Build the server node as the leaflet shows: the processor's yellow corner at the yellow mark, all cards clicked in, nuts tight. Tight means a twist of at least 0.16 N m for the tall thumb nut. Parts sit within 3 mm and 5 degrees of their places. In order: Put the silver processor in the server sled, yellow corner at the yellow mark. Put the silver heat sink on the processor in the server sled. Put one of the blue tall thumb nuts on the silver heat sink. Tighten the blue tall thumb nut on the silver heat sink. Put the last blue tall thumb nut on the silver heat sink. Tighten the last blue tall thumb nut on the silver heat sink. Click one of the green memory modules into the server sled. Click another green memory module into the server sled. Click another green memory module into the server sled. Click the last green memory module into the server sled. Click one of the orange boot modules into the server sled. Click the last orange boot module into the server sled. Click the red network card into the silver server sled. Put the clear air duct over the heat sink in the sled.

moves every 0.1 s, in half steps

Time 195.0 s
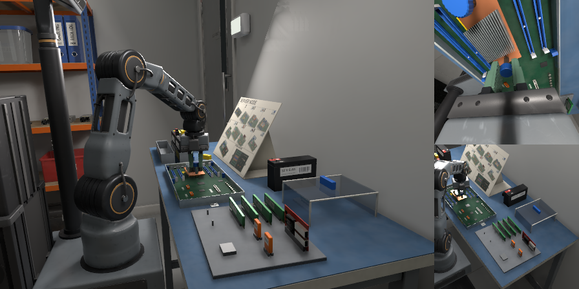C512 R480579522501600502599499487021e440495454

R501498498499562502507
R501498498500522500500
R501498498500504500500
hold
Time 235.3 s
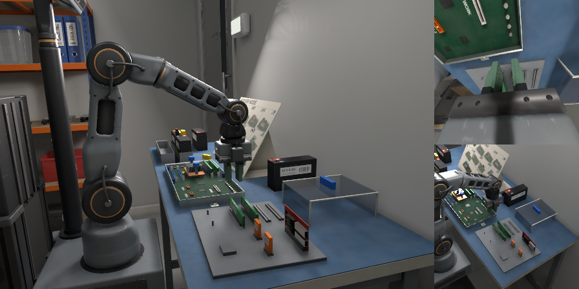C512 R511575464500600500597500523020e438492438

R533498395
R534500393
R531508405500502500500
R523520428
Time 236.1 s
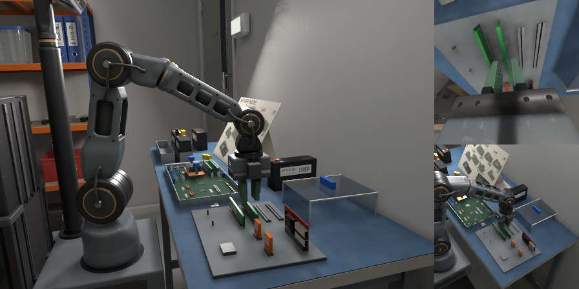C512 R518578439501600500598499522020e442493435

hold
R500514500
R500528500497500501500
R500530500
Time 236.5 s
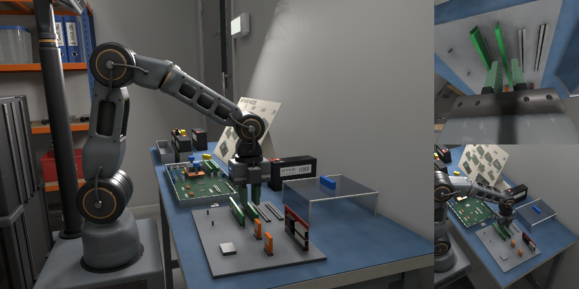C512 R518582439500600499598500521020e443493435

R499524502
R500514500
R500506500500502500500
hold
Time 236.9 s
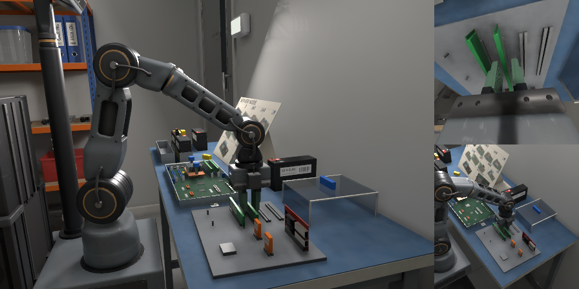C512 R518585439500600499598500521020e445493436

R500500500500500500480
hold
hold
hold
hold
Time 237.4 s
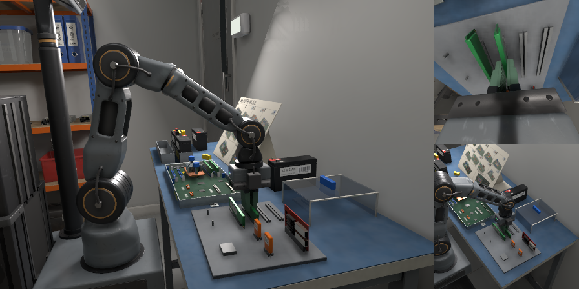C512 R518585439500600499598500521007e445493436

hold
hold
hold
R500484500
R498468504
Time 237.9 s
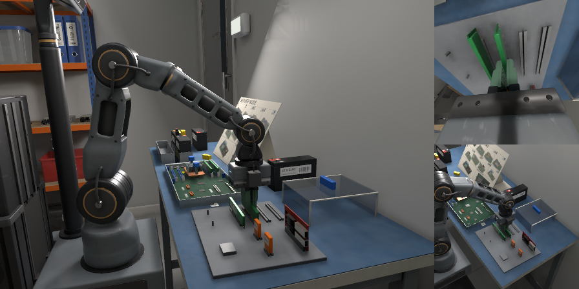C512 R518583439500600499598500521005e444493436

R486456526
R469450552
R455458573500498500500
R447474585
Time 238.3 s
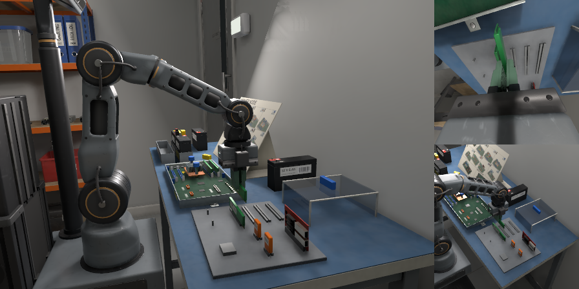C512 R512574449501600498598500521005e435492436

R446484591502498501500
R445488593
R442488594
R443488592502498501500
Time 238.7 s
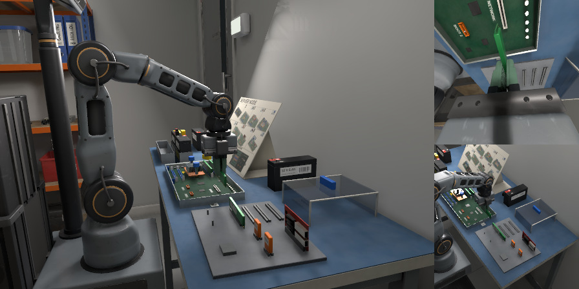C512 R499570472501600499597499522005e429492435

R442488594
R443488592
R444488595502498501500
R444488595
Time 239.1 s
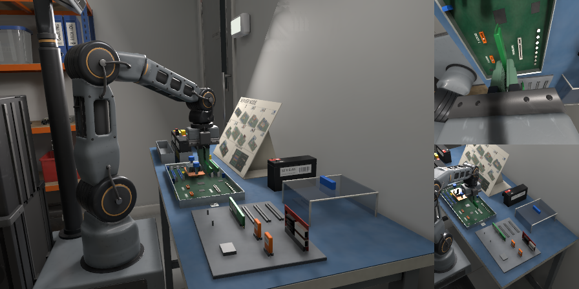C512 R488567490501600499597499524005e430492435

R444490595
R442490594
R444496595502498501500
R445504593
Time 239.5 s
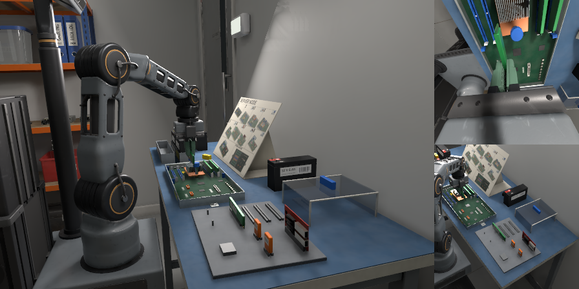C512 R474566514501600500597499525005e433492442

R446520591
R449534584502498501500
R462548561
R479554534
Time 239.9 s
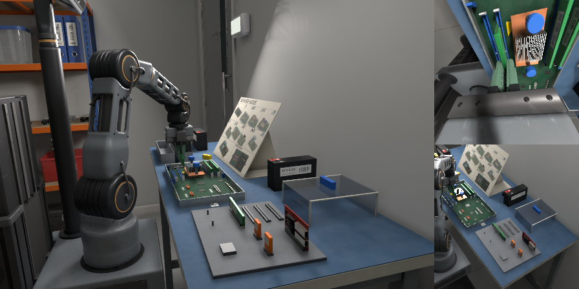C512 R465574529501600500597499526005e436495454

R492542514
R498524504
R500512500
R500508500
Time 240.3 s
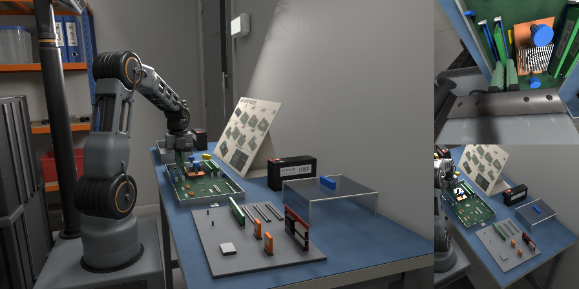C512 R464579530501600501597499526005e437496457

hold
hold
hold
R500508500497500501500
R500516500
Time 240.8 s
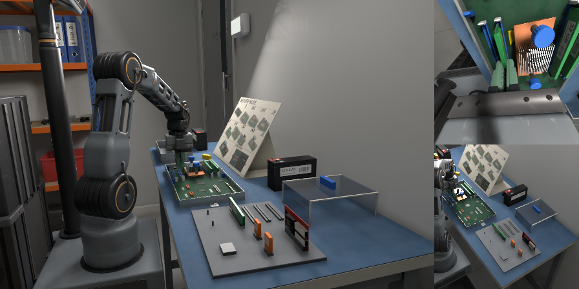C512 R464580530500600500597500526005e437496458

R500520500
R500520500
R499524497
R499530497
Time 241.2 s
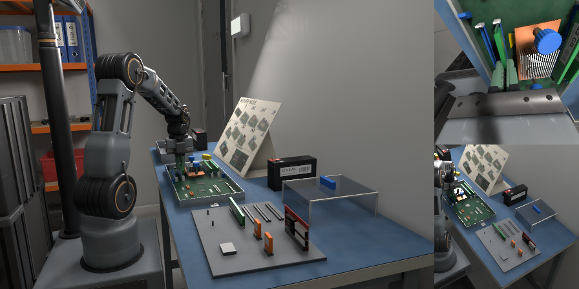C512 R464583531501600500597500526005e438496459

R501530498
R501538498
R501538498
hold
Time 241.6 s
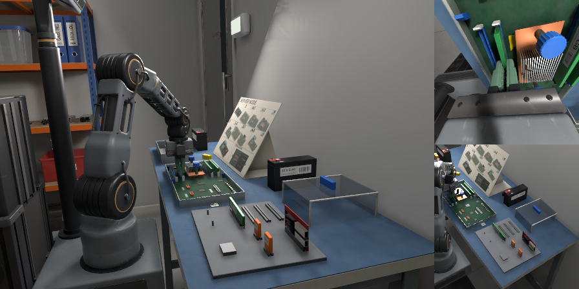C512 R464585531501600500597499526005e438497460

hold
R499528497
R501514498
R501500498
